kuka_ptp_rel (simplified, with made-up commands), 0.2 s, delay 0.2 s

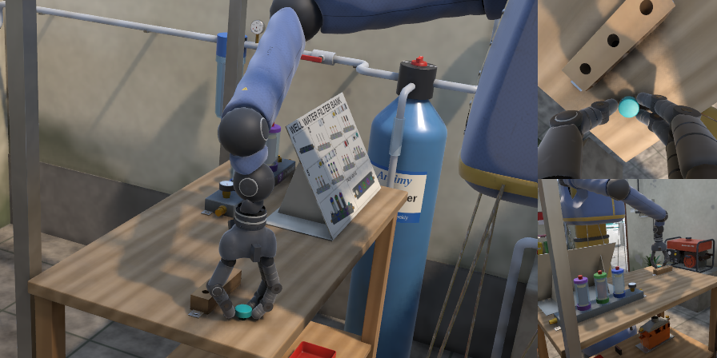R joints 77 0 -114 99 -68 -17 -37, 523 190 25, 1 1 -100, -70 -71 -1, 29, tips 0 -27 177, 15 25 179, -15 25 178. Torso joints 879. Base. Camera -21 1427 798, 36 -87 -35, -91 -41 8

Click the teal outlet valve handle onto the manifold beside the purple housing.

GRIP(10.3)
SET_thumb({thumb_x 0.0, thumb_y 2.3, thumb_z -1.6})
SET_index({index_x 0.0, index_y -1.1, index_z -1.6})
SET_middle({middle_x 0.0, middle_y -0.8, middle_z -1.7})
